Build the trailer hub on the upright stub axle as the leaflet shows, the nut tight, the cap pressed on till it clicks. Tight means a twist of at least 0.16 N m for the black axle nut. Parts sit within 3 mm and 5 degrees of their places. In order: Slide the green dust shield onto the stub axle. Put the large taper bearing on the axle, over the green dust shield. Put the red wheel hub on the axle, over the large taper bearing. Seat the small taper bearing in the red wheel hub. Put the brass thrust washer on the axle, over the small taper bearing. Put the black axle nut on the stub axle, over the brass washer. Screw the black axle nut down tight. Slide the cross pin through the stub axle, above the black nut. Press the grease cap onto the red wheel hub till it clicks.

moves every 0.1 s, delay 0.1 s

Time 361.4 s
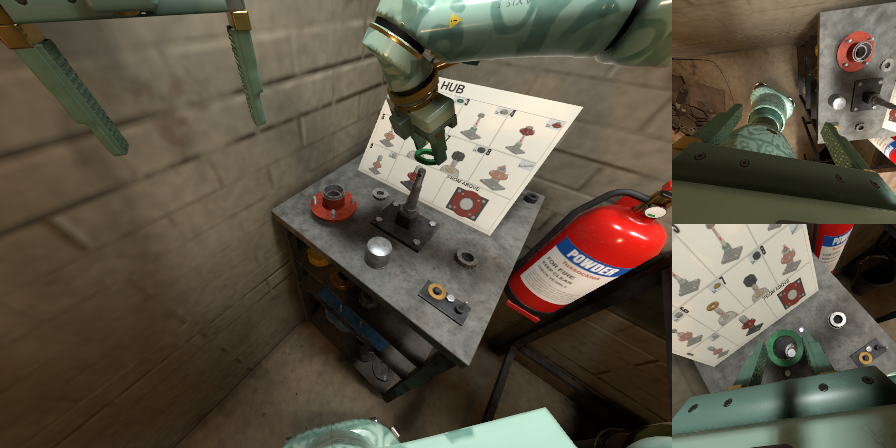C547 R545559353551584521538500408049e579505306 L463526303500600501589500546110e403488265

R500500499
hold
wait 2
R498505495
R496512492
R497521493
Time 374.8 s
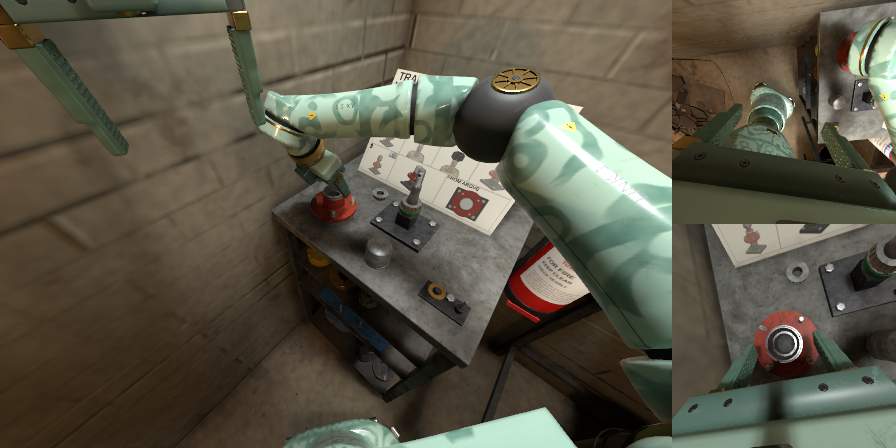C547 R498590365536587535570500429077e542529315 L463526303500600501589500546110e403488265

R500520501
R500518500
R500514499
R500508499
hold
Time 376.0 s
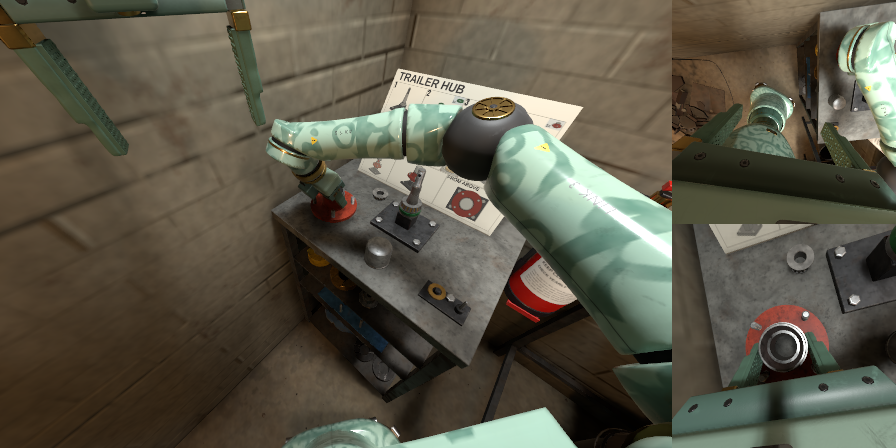C547 R498598365535587535571500430058e542534316 L463526303500600501589500546110e403488265

R501486500
R503478499
R506473496
R510466493501499500500
R515463493
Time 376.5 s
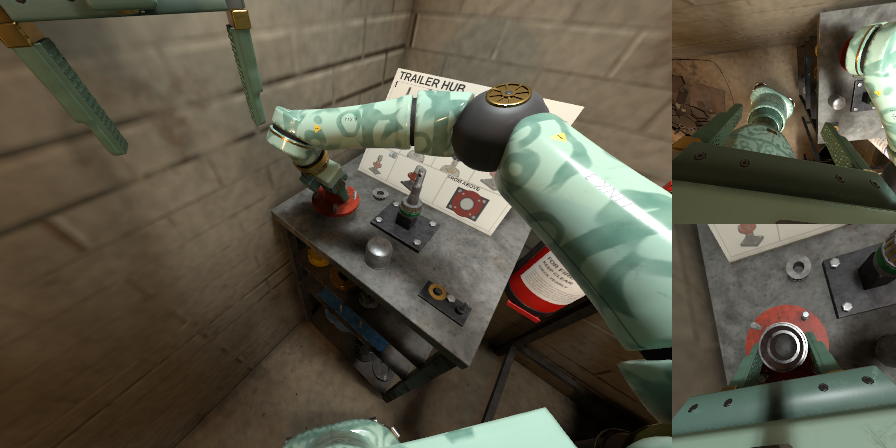C547 R501588364535587535571499430058e546528316 L463526303500600500589500546110e403487265

R518463494
R519465493501499499500
R519464493
R519463493501499500500
R519463493
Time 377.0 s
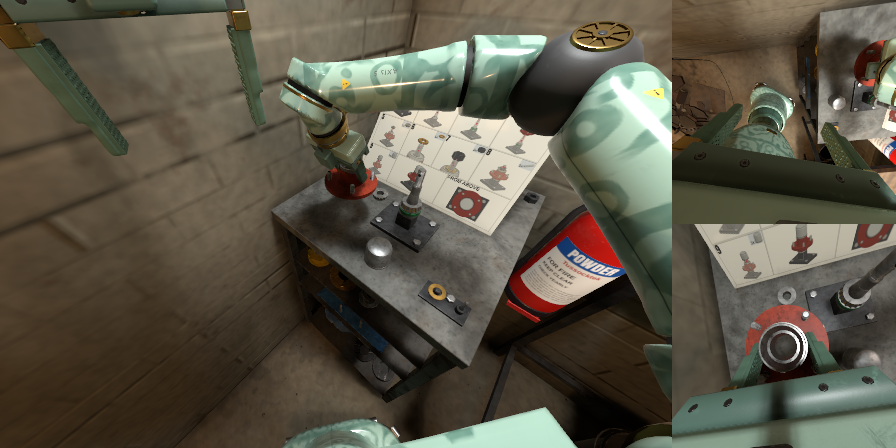C547 R510573361534587536573500431058e558515313 L463526303500600500589500546110e403488265

R519464492
R520464492501499499500
R522465492
R524467492501499500500
R526470491501499500500
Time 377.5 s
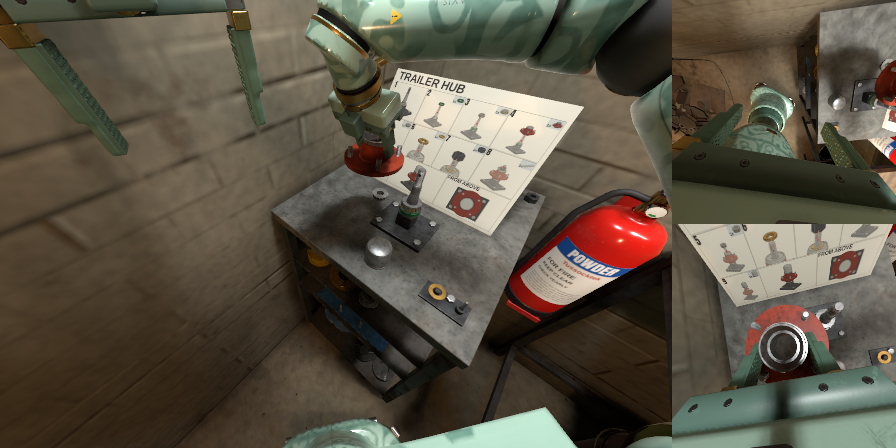C547 R523555357533587537574500433058e570505308 L463526303500600500589500546110e403488265

R528475489501499499500
R530481488501499499500
R531491489501499500500
R530499490500499500500
R523503492500499499500
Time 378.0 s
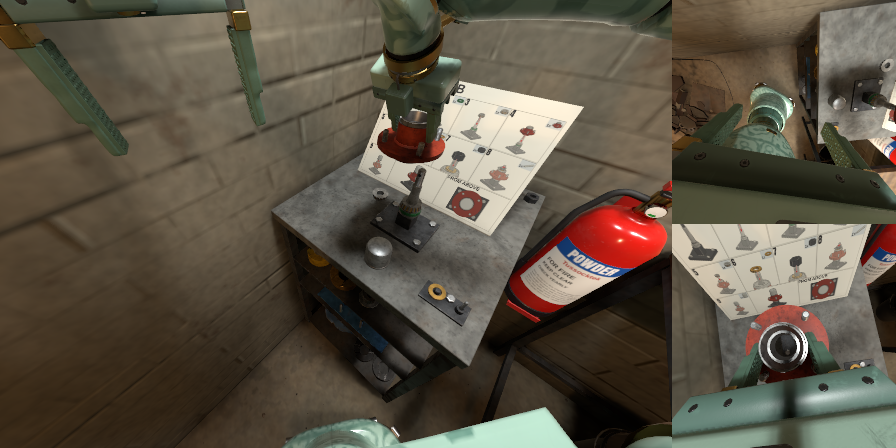C547 R537549352532587538575500434058e586503301 L463526303500600500589500546110e403488265

R515503494
R506500496
hold
R499495498501500500500
hold
hold
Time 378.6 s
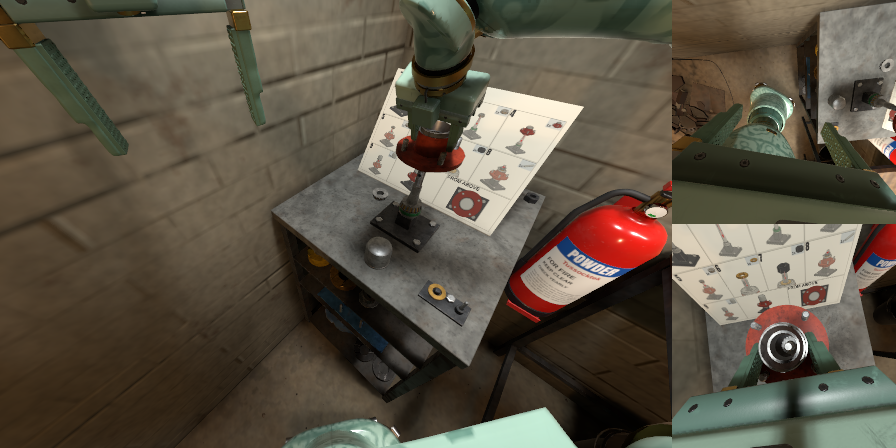C547 R543552351533587538576500435058e590504300 L463526303500600500589500546110e403488265

hold
hold
R498495497
hold
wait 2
R499506497
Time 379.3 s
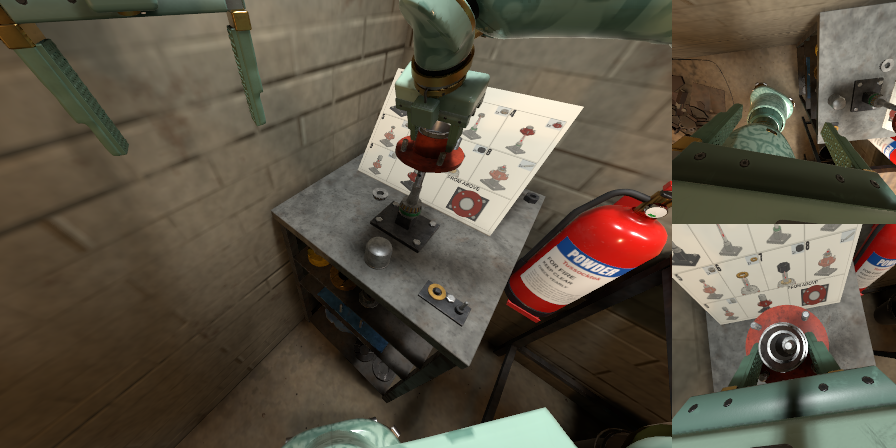C547 R543552351532587538576500435058e590504300 L463526303500600500589500546110e403488265

R498518496
R499530496
R499535497
R499535498
R499530498
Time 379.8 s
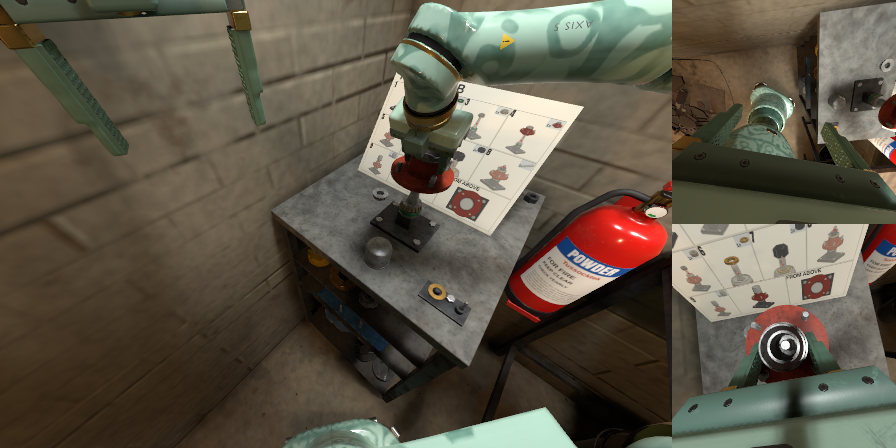C547 R542568350533587538576500435058e591513304 L463526303500600500589500546110e403488265

R499521497
R500512497
R500508497
R499508498
R499508498
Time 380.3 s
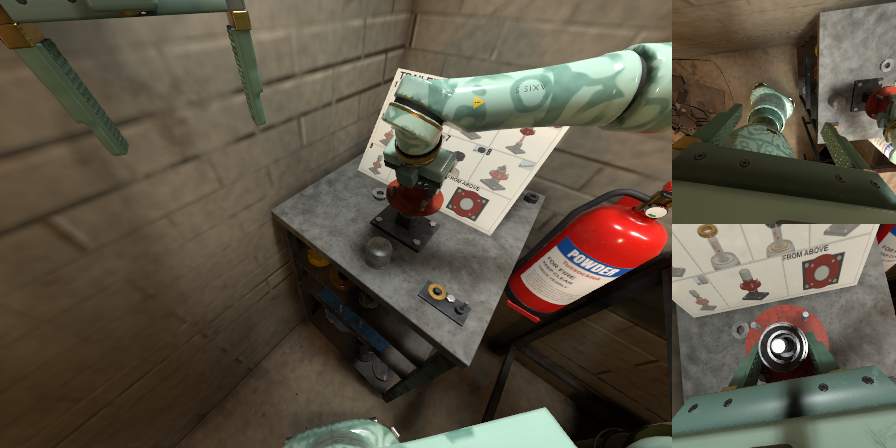C547 R543580350533587538576500435058e591519306 L463526303500600501589500546110e403488265

R499506498
R499501497
hold
hold
R499496498500500500500
hold
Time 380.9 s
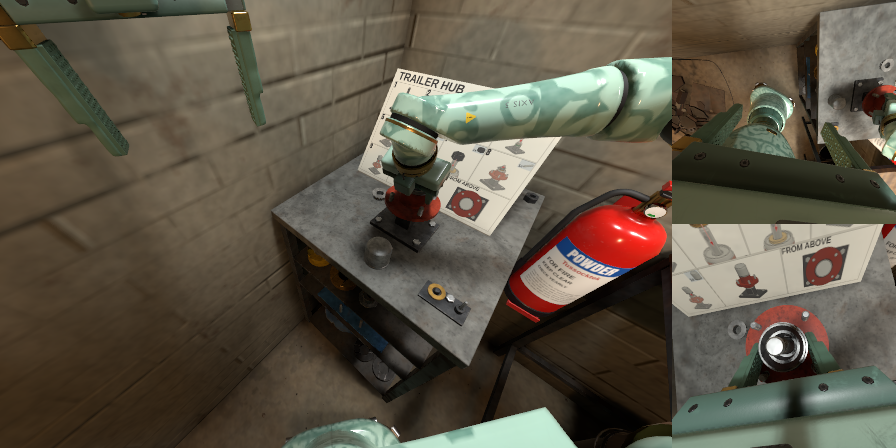C547 R543583350533586538576500435058e591520307 L463526303500600500589500546110e403488265

hold
R499496498501500500500
R499495498
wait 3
R500499499500500500514
hold
R500500498
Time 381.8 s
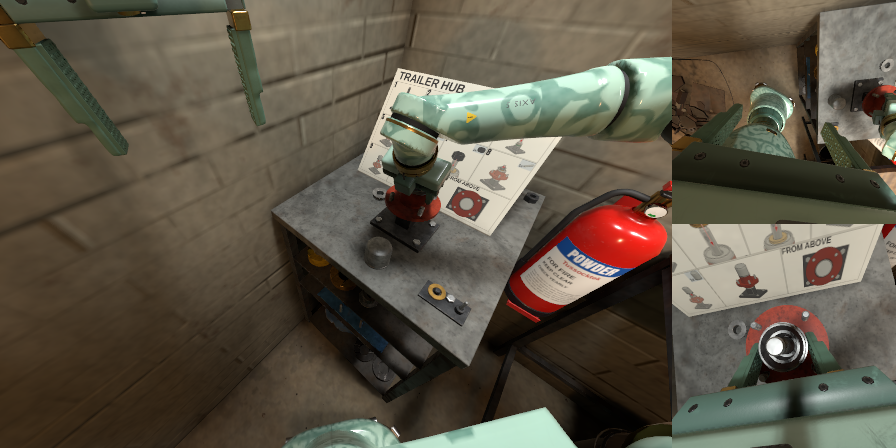C547 R543582351533586538576500435072e591520307 L463526303500600501589500546110e403488265

hold
R500499499
R498492496
R495482493499500501500
R492469490499499501500
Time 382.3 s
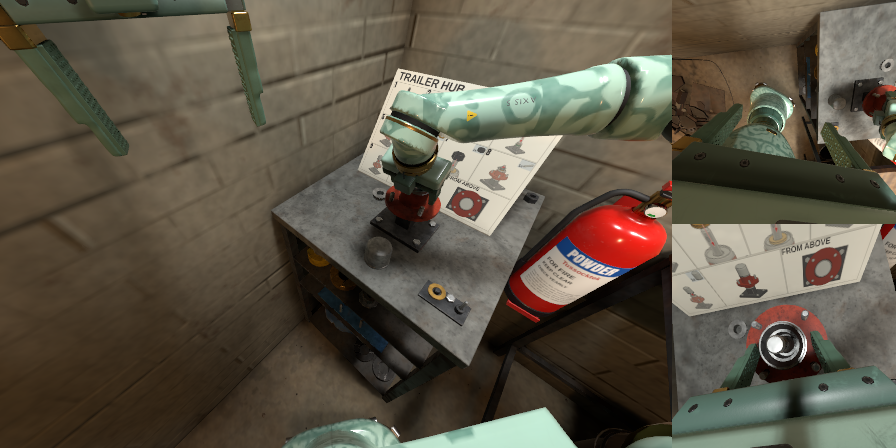C547 R541579349533587538576500435072e591518306 L463526303500600501589500546110e403488265

R492459490498497501500
R494455493496495502500
R496457499495492504500
R496468509494490505500
R494481519492490505495
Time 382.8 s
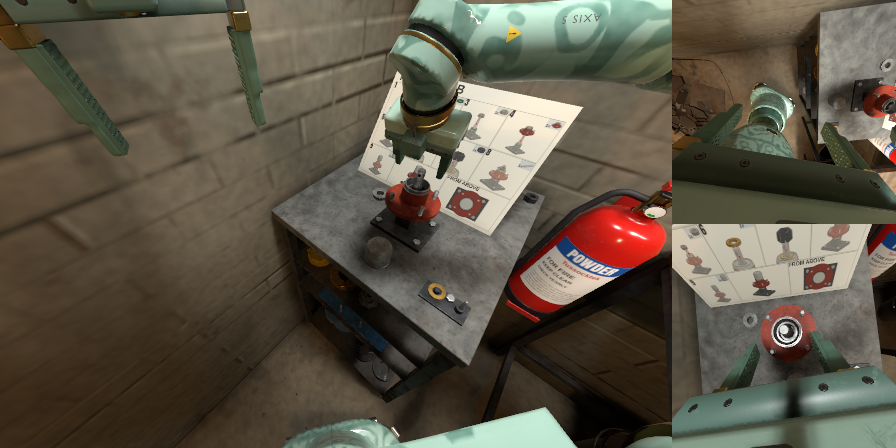C547 R538559347524590536582500443072e592509302 L463526303500600501589500546110e403488266

R491497531491489505500
R489510539491488505496
R488520541491488505500
R489526539492489504500
R491533534492489504500
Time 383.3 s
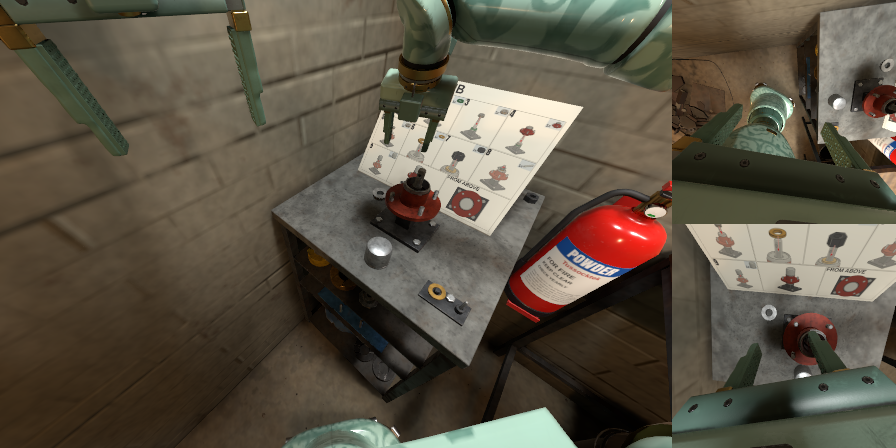C547 R533562366510597522592500461066e582515309 L463526303500600501589500546110e403488265

R492538527492488503500
R494543520492488503500
R495546514492489502500
R497544508492490502500
R498538503493492501500
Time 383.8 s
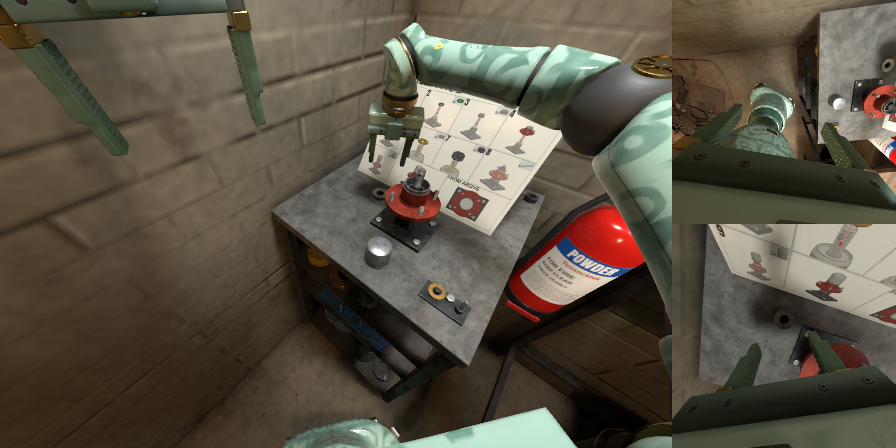C547 R530586378501600505599500484066e570529316 L463526303500600501589500546110e403488265

R499528500496494501500
R500518499498496500500
R500508498499498500500
R500502499
hold
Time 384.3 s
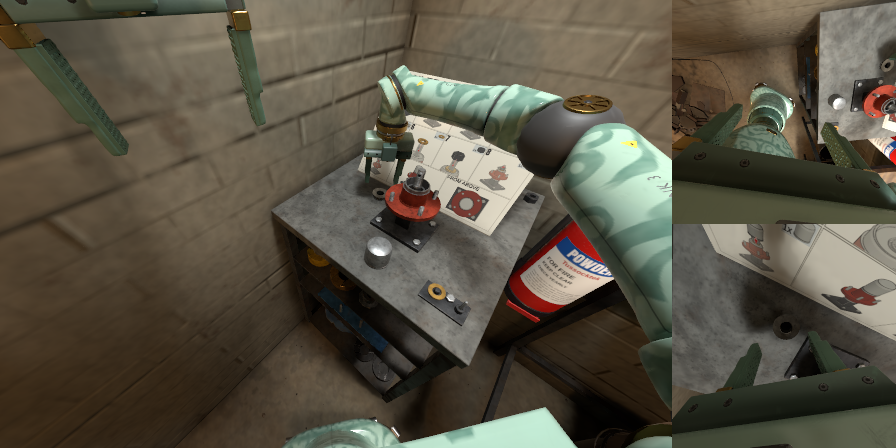C547 R530595378500600500600500491066e567534317 L463526303500600501589500546110e403488265

hold
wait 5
R502507501
R503515503
R503519503
R503519502
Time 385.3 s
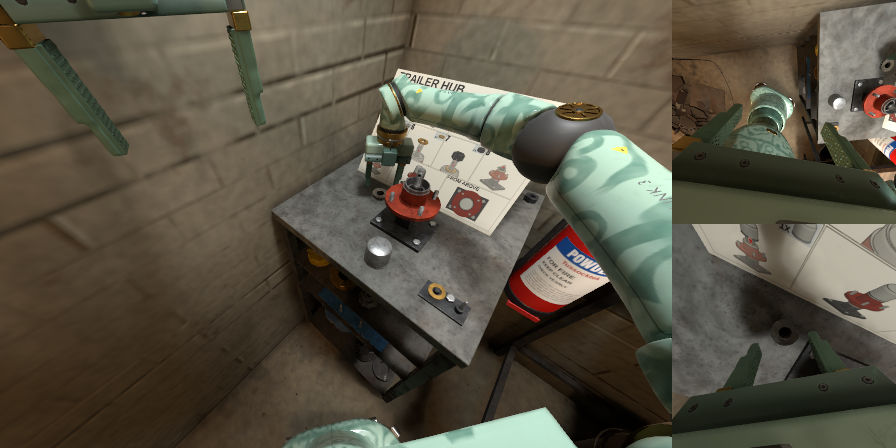C547 R531601380500600500600500491066e566538317 L463526303500600501589500546110e403488265

R502516500
R500512499
R500506499
hold
R500499500
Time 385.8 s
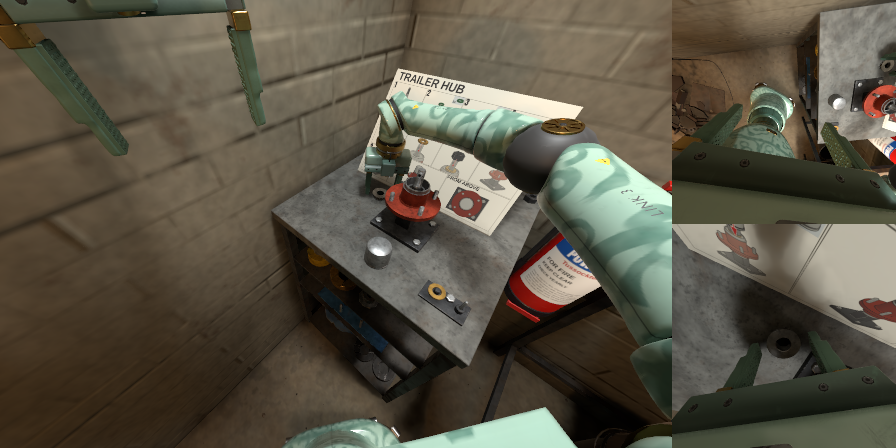C547 R531606380500600500600500491066e566541317 L463526303500600501589500546110e403488265

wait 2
R500500499500500500460
R500499499500500500460
R500499499500500500460
R500499500500500500490
R500498500500500500490
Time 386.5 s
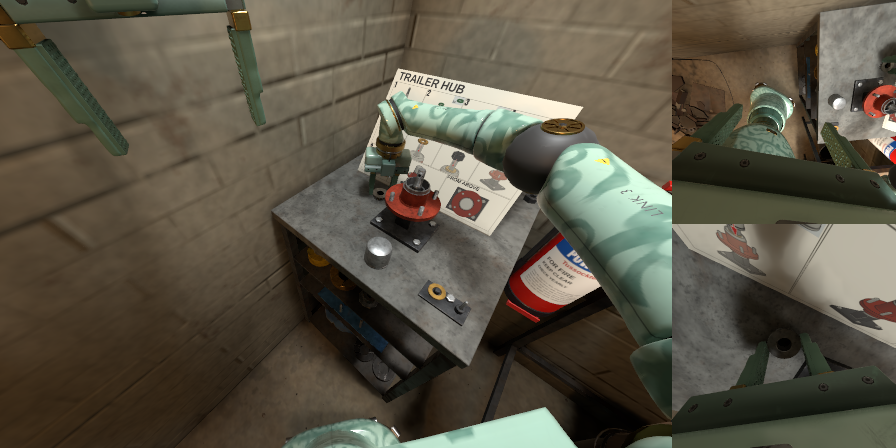C547 R531606380500600500600500491044e566541317 L463526303500600501589500546110e403488265

R500489499500500500490
R501478498500499500500
R502466495500496500500
R503457492500493500500
R504453491500491500500
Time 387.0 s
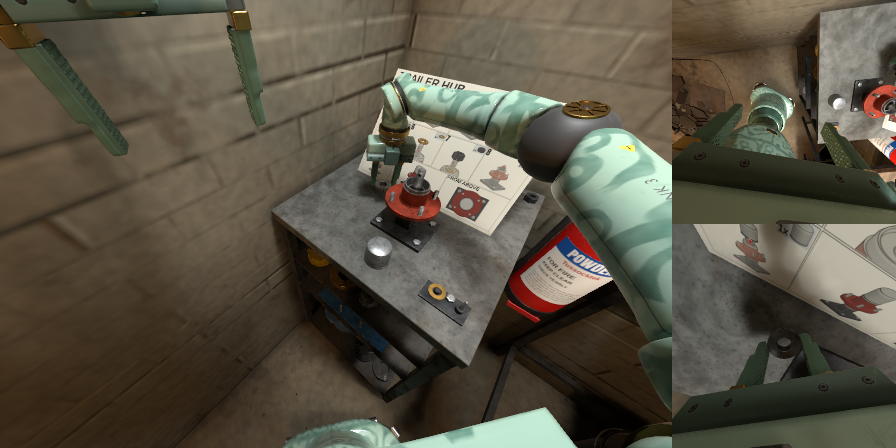C547 R532592378500600500600500496044e569533316 L463526303500600501589500546110e403488265

R504451490500490500500
R504450489500490500500
R505451487500490500500
R507453481499489500500
R510458475499487500500
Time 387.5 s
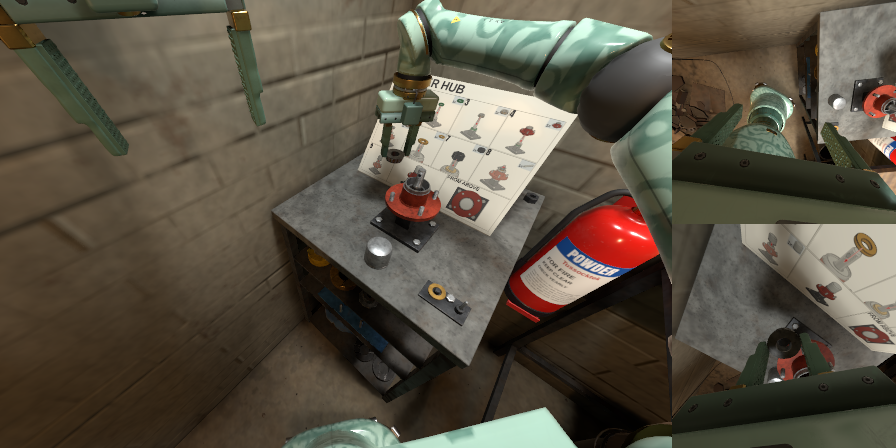C547 R534566371500600500599500516044e575517312 L463526303500600500589500546110e403488265

R513467466500486500500
R516477460500487499500
R516489459499489499500
R515498463499490500500
R511502473499493500500
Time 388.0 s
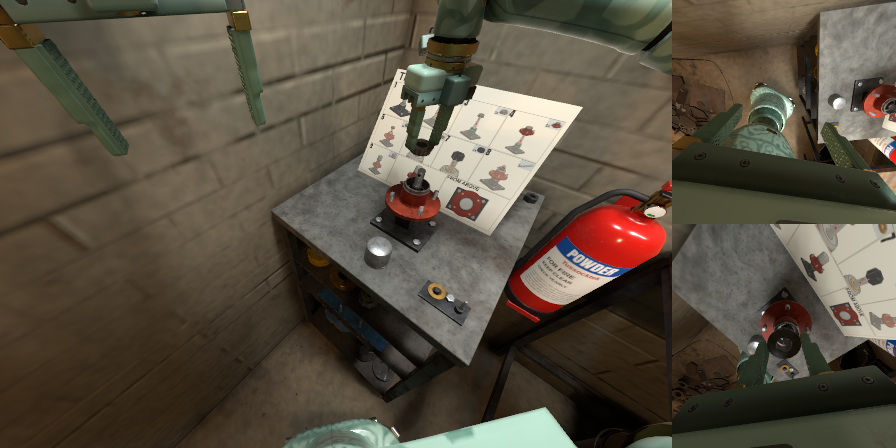C547 R542556352500600501593500538044e593511302 L463526303500600501589500546110e403488265

R507503481499496500500
R503502490
hold
R500500500500500500500
hold
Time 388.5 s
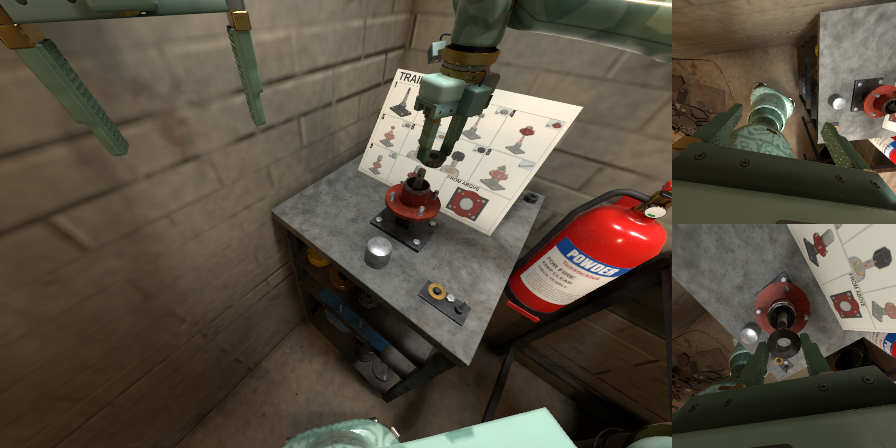C547 R544557347500600500591500541044e597511300 L463526303500600501589500546110e403488265

hold
R500499499
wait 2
R497506505
R495514510
R496522508
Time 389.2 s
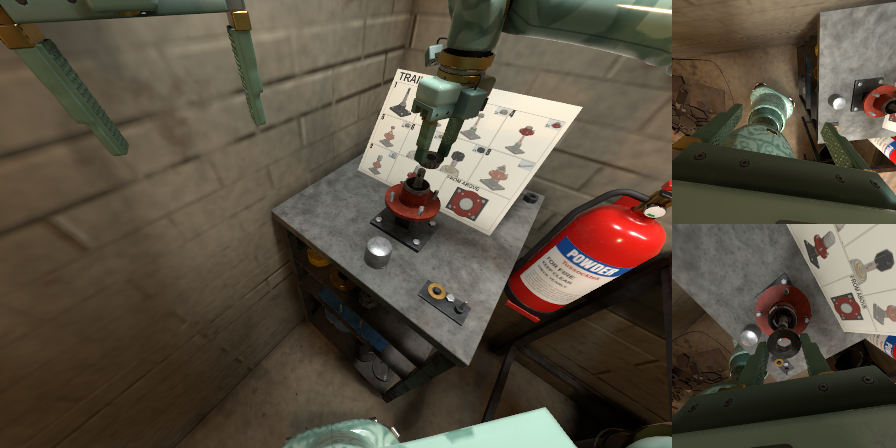C547 R542562349500600500591500541044e596513301 L463526303500600501589500546110e403488265

R498527504
R500525501
R500520500
R500515499
R500511499
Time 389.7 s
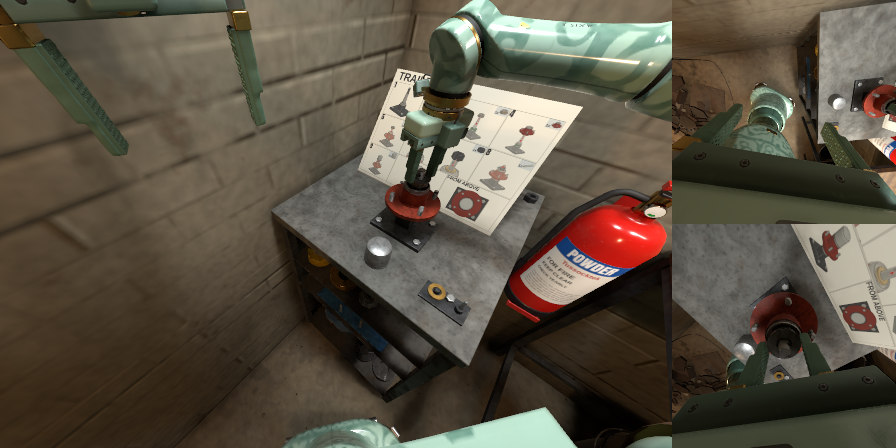C547 R542574350500600500591500541044e596519303 L463526303500600501589500546110e403488265

R500506499
hold
hold
hold
R500499500500500500510
hold
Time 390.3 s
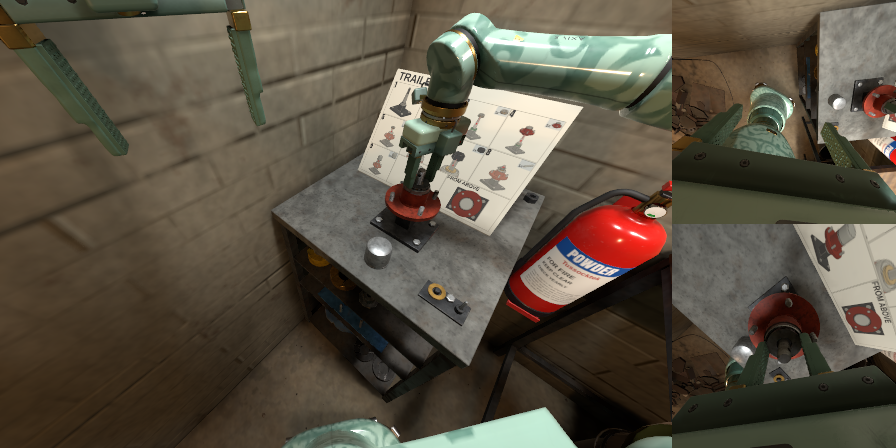C547 R542575350500600500591500541055e597520303 L463526303500600501589500546110e403488265

R500500499
hold
R500497499
R500493499
R500493499
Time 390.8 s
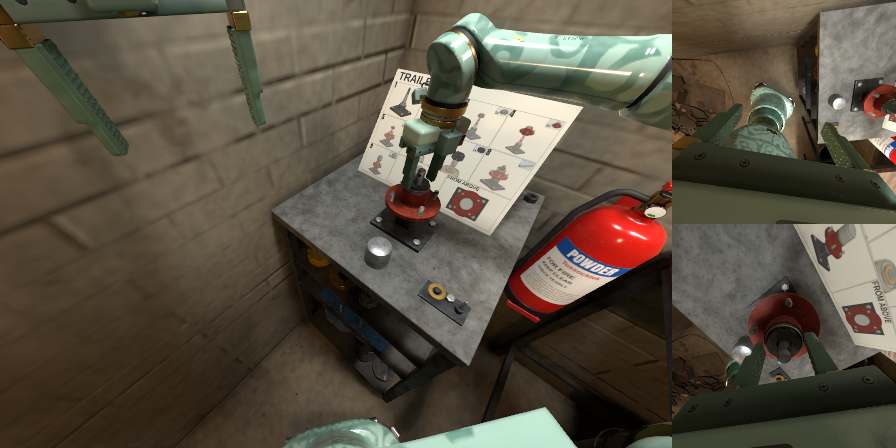C547 R542574350500600500591500541054e597520303 L463526303500600501589500546110e403488265

hold
hold
R500499500500500500466
hold
hold
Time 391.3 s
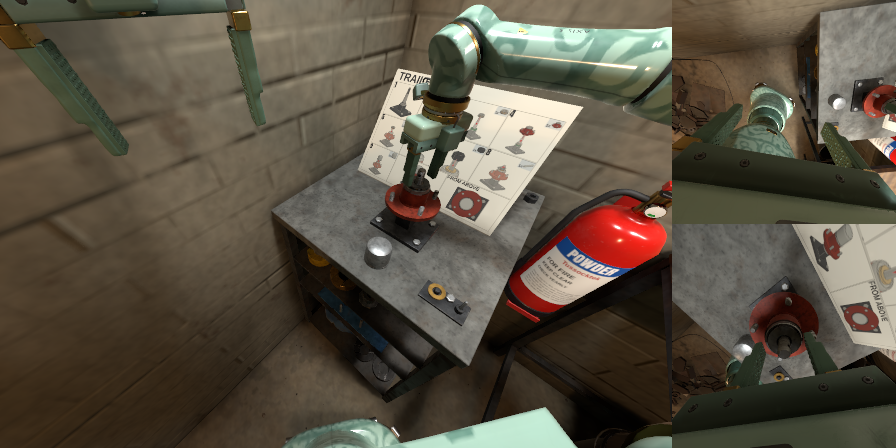C547 R542573350500600500591500541020e596519303 L463526303500600501589500546110e403488265

hold
R500500499
R500503499
R500507500
R500508500
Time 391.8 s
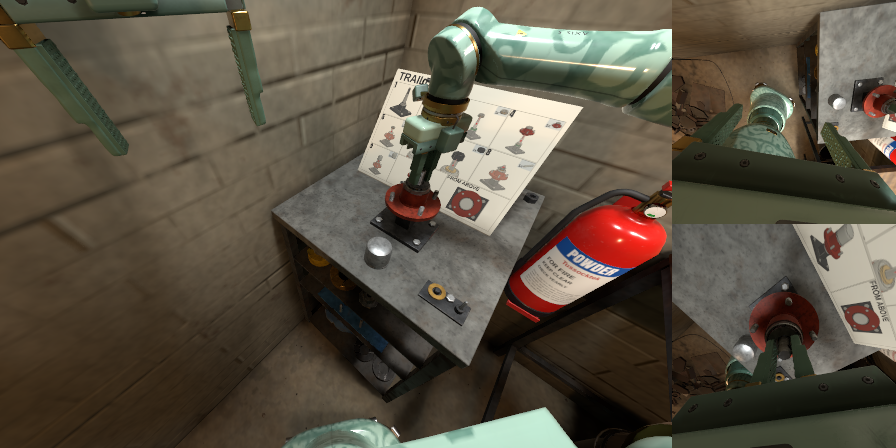C547 R542575350500600500591500541021e597520303 L463526303500600501589500546110e403488265

R500507499
hold
hold
hold
R500491499
R500479499
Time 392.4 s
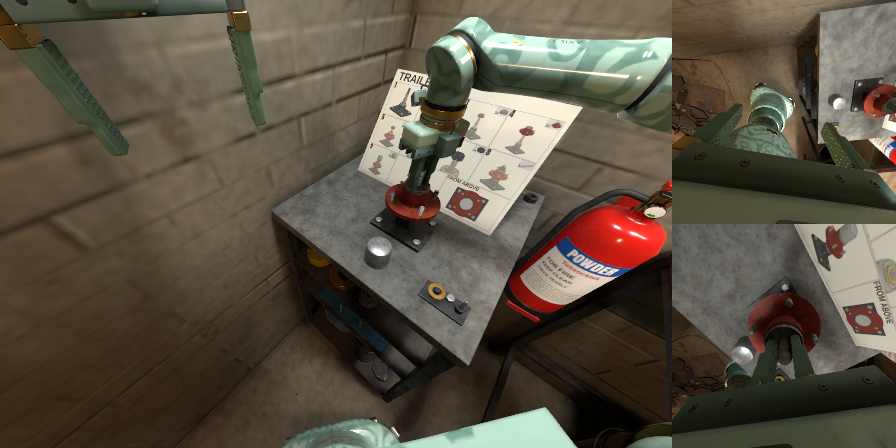C547 R542575350500600500591500541020e597520303 L463526303500600501589500546110e403488265

R500466499
R501460495
R502465485
R504475474500500500507
R506489465
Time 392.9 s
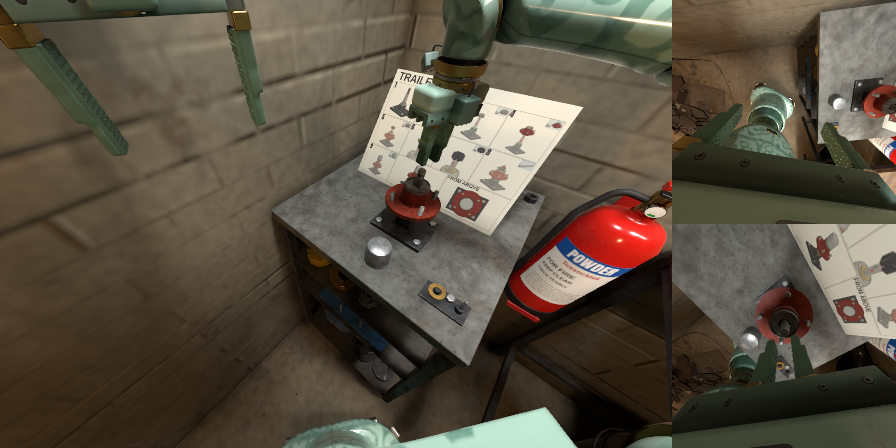C547 R543558346500600500591500541020e599512299 L463526303500600501589500546110e403488265

R506504461500500500517
R506519460
R506531460499500500511
R506538462
R505541464
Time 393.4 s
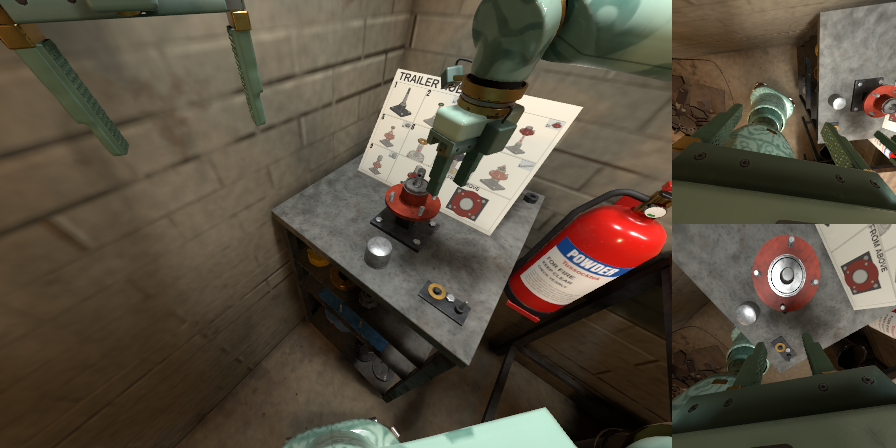C547 R546569323500600500591500541050e610519292 L463526303500600500589500546110e403488265

R504541466
R504541467
R504539469500500500500e511517492
R504534473e508513493
R503524480
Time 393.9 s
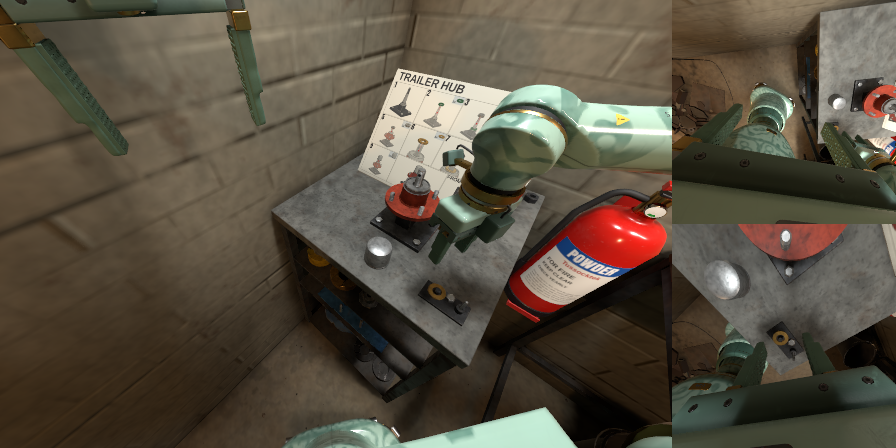C547 R548590306500600500591500541050e617529288 L463525303500600501589500546110e403488265

R502515487
R501508493
hold
hold
hold
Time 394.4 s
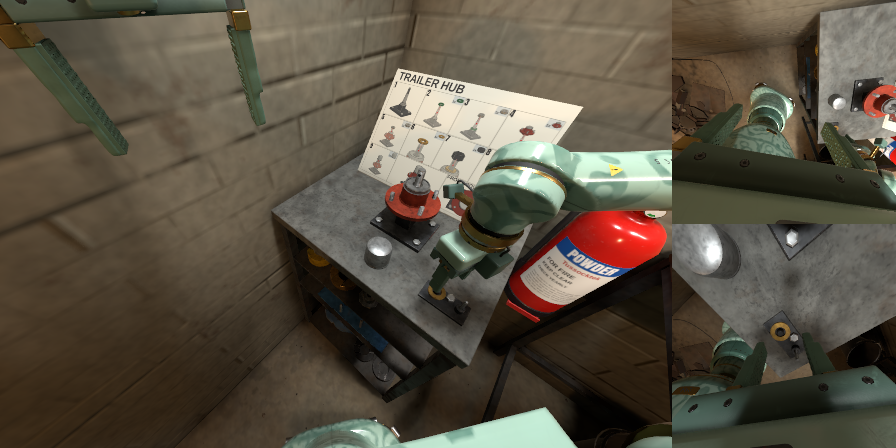C547 R548595302500600500591500541050e618532287 L463526303500600501589500546110e403488265

hold
R498506499
R496513499
R496517499
R497518500
R499515500
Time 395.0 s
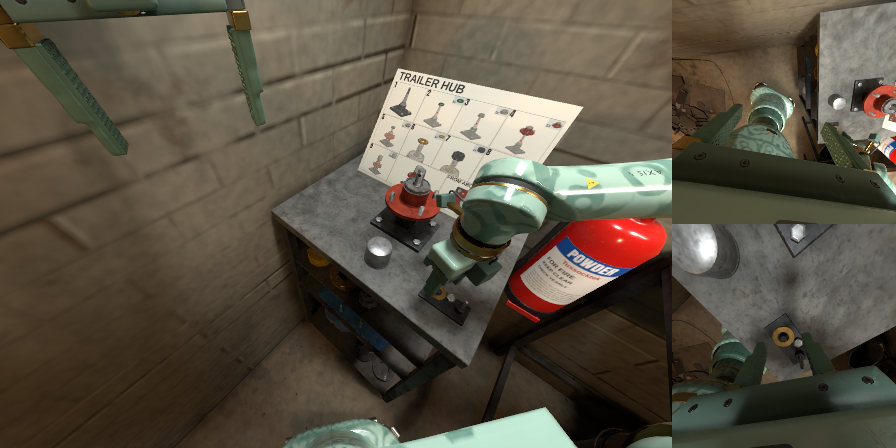C547 R547603302500600500591500541050e616534289 L463526303500600501589500546110e403488265

R500511499
R499506499
hold
R500499500
hold
hold
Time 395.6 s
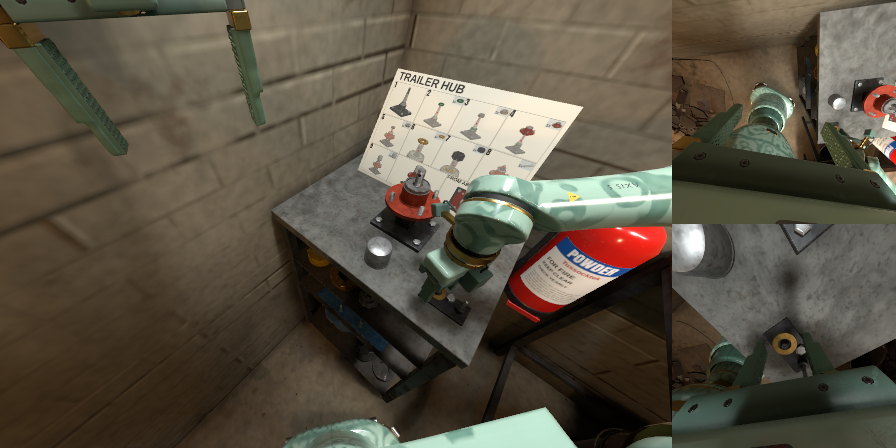C547 R547605302500600500591500541050e616536290 L463526303500600501589500546110e403488265

hold
R500500500500500500460
R500500499500500500460
R500499499500500500464
hold
R500494500
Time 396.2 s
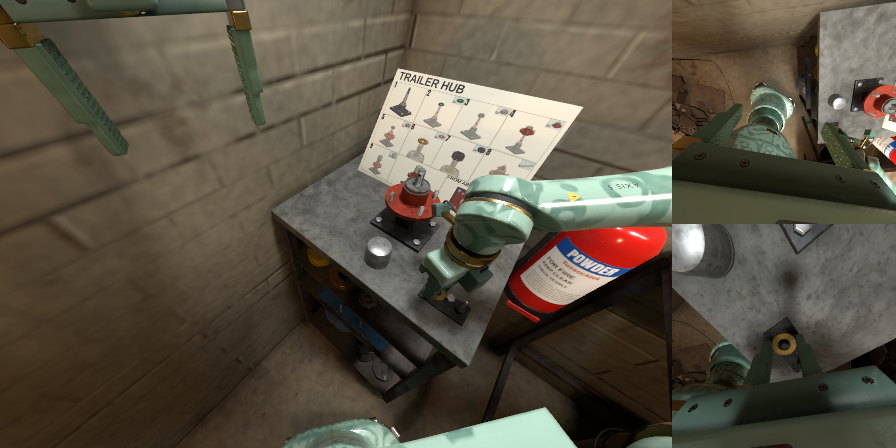C547 R547605302500600500591500541032e616536290 L463526303500600501589500546110e403488265

R500485500
R500474503
R500464509
R499457513
R499454514e496477501
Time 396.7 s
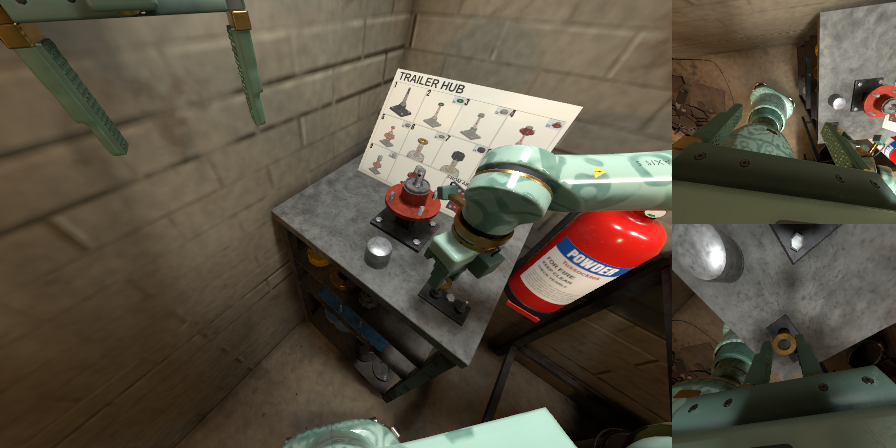C547 R547592305500600500591500541032e616530289 L463526303500600501589500546110e403488265

R498453518e494477501
R498455522e491477503
R498461528
R497466536
R496474541
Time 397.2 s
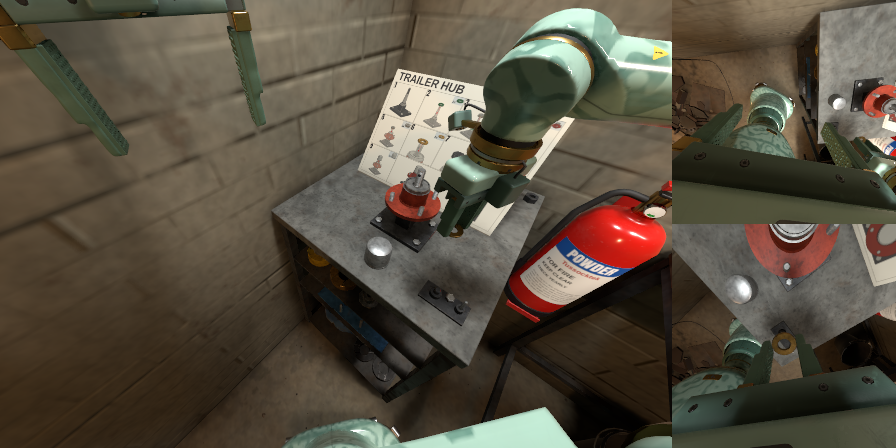C547 R546568318499600500591501541032e611518291 L463526303500600501589500546110e403488266

R495481546
R496488546
R496494543
R497498535
R498499524
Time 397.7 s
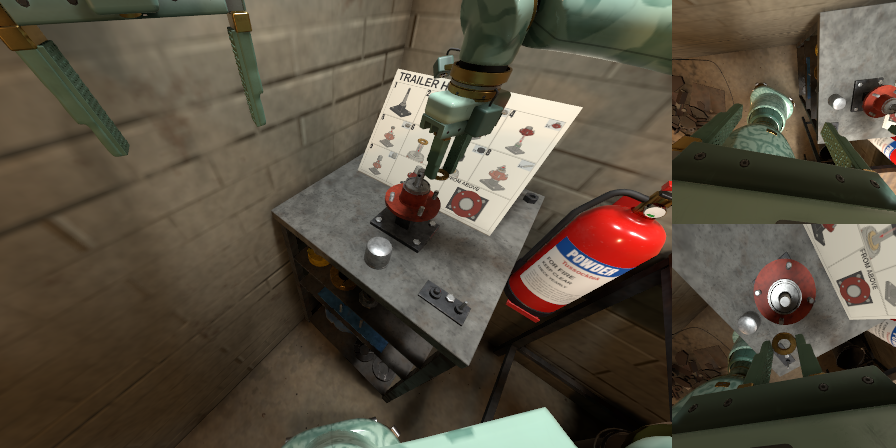C547 R544560343500600499591501541032e600513299 L463526303500600501589500546110e403488265

R499500514
R500501505
hold
hold
hold
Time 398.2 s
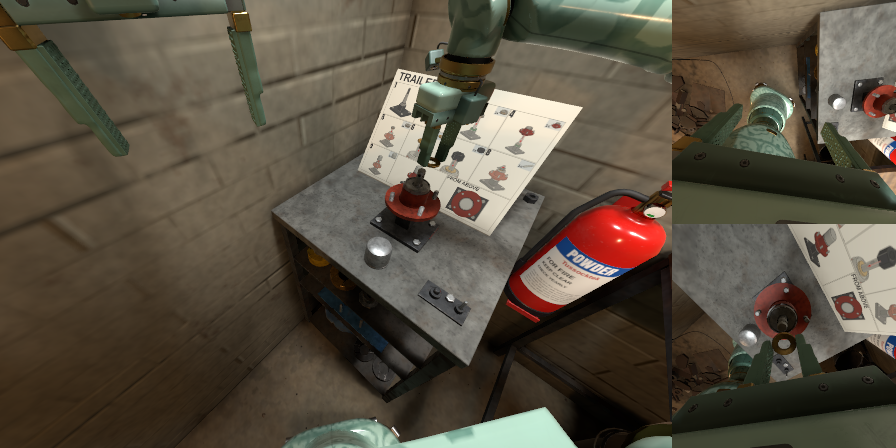C547 R544560347500600500591500541032e598513300 L463526303500600501589500546110e403488265

hold
R498505504
R496511508
R496514508
R498514505
R499514502
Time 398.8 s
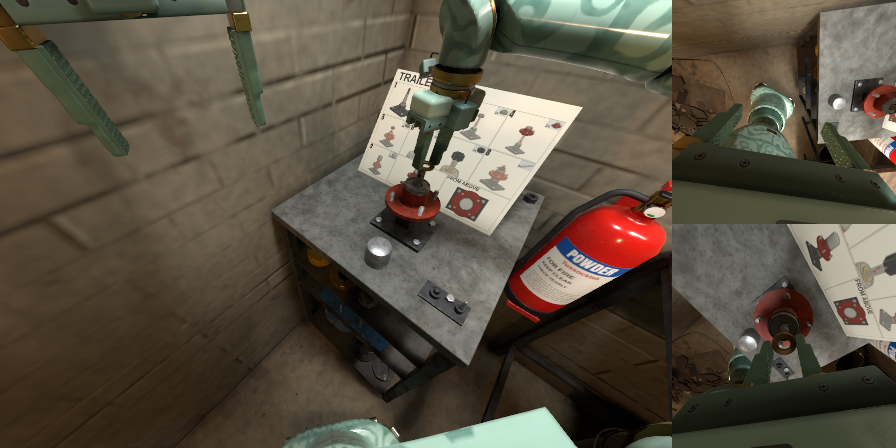C547 R542565350500600500591500541032e596516302 L463526303500600501589500546110e403488265

R500514500
R500514499
R500514499
R500512499
R500509499
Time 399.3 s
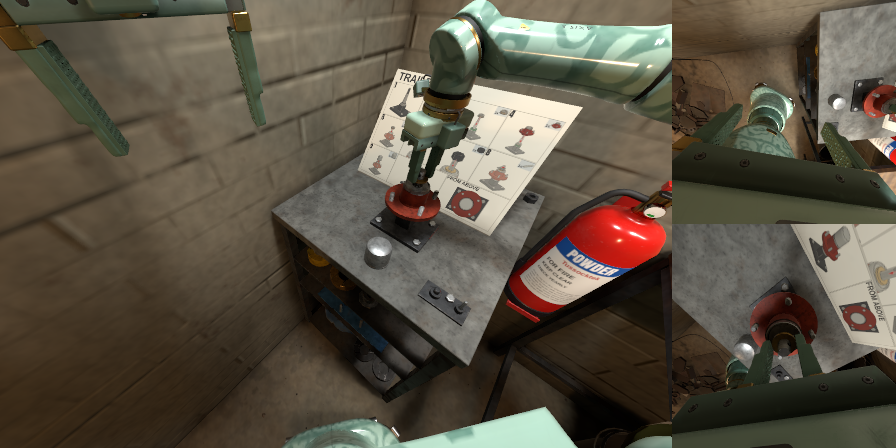C547 R542573350500600500591500541032e597520303 L463526303500600501589500546110e403488265

hold
R500501500
hold
hold
R500499499500500500512
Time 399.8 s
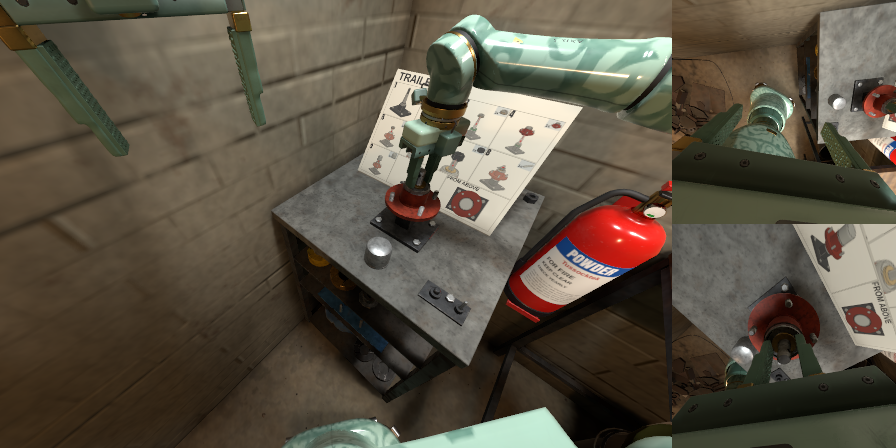C547 R542575350500600500591500541032e597521304 L463526303500600501589500546110e403488265

hold
hold
hold
R500497500
R500488500
R501478499
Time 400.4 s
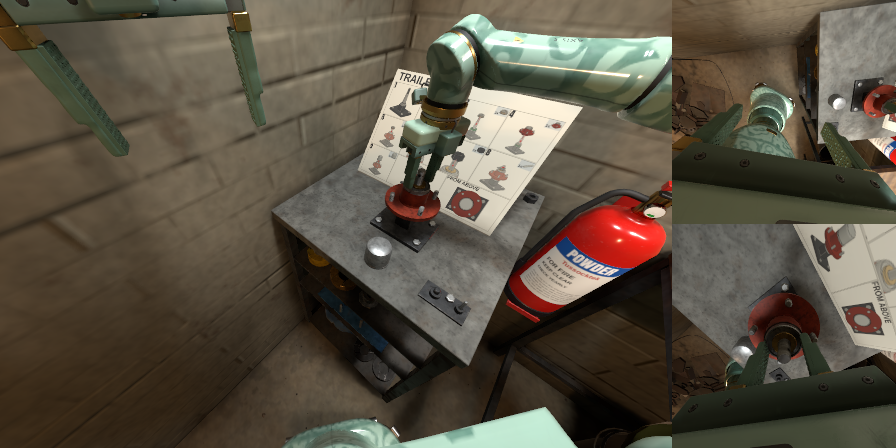C547 R542574350500600500591500541044e597520303 L463526303500600501589500546110e403488265

R503474497
R508475494501500501500
R521484486504501502500
R534492479506503502500
R541496474507503503500
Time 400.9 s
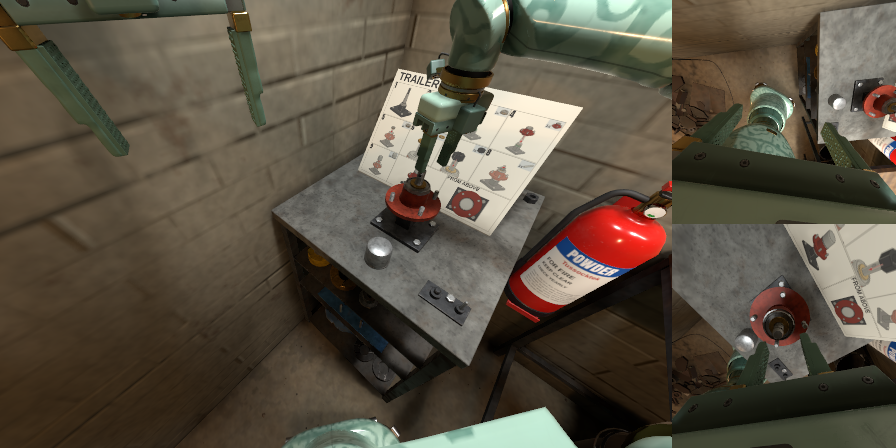C547 R551563345498600506592500539044e606517295 L463526303500600500589500546110e403488265

R544497472508503503500
R546498473508504503500
R548499475508504503500
R550502482508503502500
R552505490508503502500
